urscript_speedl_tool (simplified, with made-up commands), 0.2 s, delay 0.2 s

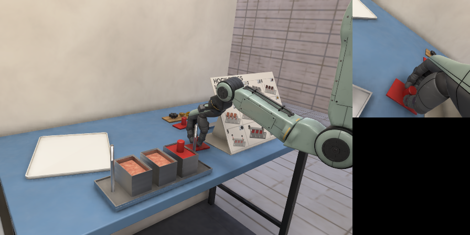R 106 413 924, 0 100 2, -49 -2 87, 14, tips 20 39 148, 31 72 149, 8 73 149, -13 49 74. Base. Camera 448, 2 33 94, 100 -6 0

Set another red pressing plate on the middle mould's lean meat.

speedl(in_tool([0.010, 0.003, -0.116, -0.01, 0.00, -0.04]), a=5)
rq_move(255)
set_thumb([-0.001, -0.009, 0.005])
set_index([0.000, 0.000, 0.000])
set_middle([0.001, 0.000, 0.005])
set_ring([0.000, 0.000, -0.005])
set_base([0.000, 0.000, 0.00])
